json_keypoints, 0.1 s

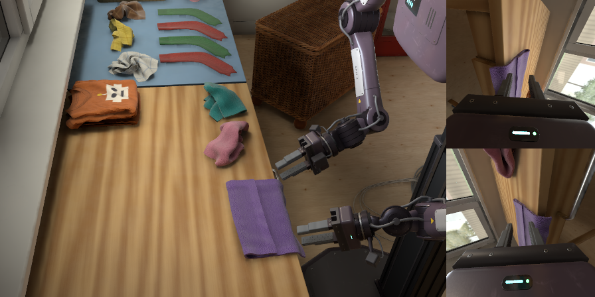R 330 -106 808, 90 21 -38, -38 0 -92, 34. L 330 121 808, 91 -21 -37, 38 0 93, 34. Base. Camera 645 842 1717, -12 -75 -65, -99 13 3
{"right": {"points": [221.7, -130.8, 853.0, 340.4, -106.0, 832.7, 319.8, -106.0, 783.1]}, "left": {"points": [221.2, 145.8, 852.9, 340.2, 121.0, 833.6, 319.6, 120.9, 783.2]}, "base": [0.0, 0.0, 0.000]}

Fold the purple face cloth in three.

{"right": {"points": [194.6, -132.8, 844.4, 314.6, -108.1, 829.7, 294.7, -108.3, 776.6]}, "left": {"points": [194.8, 147.4, 843.9, 314.4, 122.8, 828.3, 295.3, 122.9, 777.3]}, "base": [-0.1, -0.2, -0.001]}
